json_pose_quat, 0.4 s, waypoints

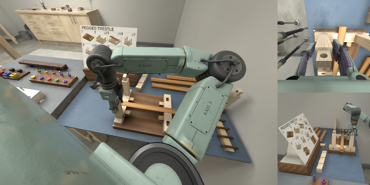R 385 271 183, 0 0 -100, 93 36 0, 54. Base. Head 31 49. Camera 223 41 574, 56 34 -75, 52 -85 0
{"arm": {"position": [0.385, 0.271, 0.183], "rotation": [0.001, 0.566, 0.825, 0.000], "gripper": 0.054}, "base": [0.000, 0.000, 0.000], "head": [0.548, 0.849]}

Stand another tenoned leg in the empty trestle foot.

{"arm": {"position": [0.387, 0.269, 0.261], "rotation": [0.001, 0.566, 0.824, 0.000]}}
